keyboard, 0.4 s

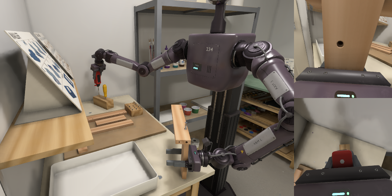R -414 329 1338, -30 92 25, 63 -1 78, 42. L 90 487 570, -100 3 8, 8 -1 100, 59. Base. Camera 574, 0 36 93, 100 1 0

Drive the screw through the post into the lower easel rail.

R> a7 r11 s72 i1 q11 j4 x10 L> x10
